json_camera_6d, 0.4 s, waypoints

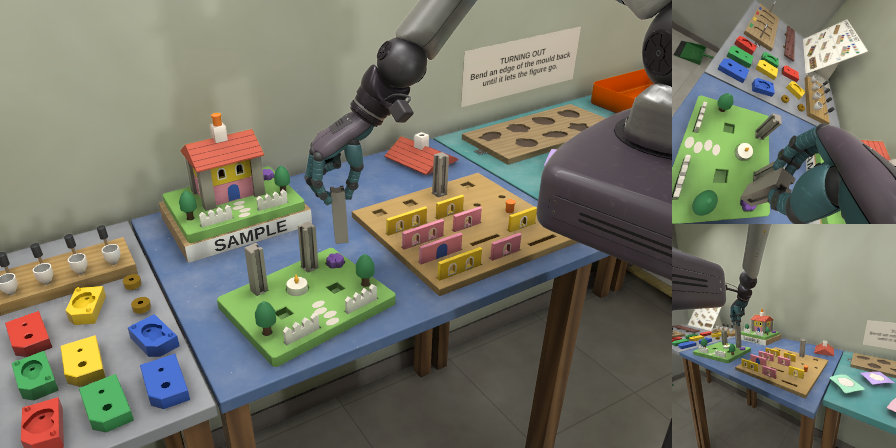R 2 -51 1051, 5 85 53, -98 13 -13, 18, tips 15 30 125, 24 65 125, 6 63 125, -10 42 59, -22 40 53. Base. Camera 671, -4 -85 -52
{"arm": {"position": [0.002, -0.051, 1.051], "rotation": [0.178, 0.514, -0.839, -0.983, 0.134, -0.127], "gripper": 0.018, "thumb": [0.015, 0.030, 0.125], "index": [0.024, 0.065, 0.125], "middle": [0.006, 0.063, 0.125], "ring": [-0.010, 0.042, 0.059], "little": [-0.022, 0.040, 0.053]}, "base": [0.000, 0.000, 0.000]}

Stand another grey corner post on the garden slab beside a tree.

{"arm": {"position": [-0.081, 0.026, 0.985], "rotation": [0.525, 0.426, -0.737, -0.850, 0.306, -0.428], "gripper": 0.003, "thumb": [0.015, 0.036, 0.123], "index": [0.023, 0.062, 0.124], "middle": [0.006, 0.060, 0.124], "ring": [-0.010, 0.042, 0.059], "little": [-0.021, 0.041, 0.053]}, "base": [0.000, 0.000, 0.000]}
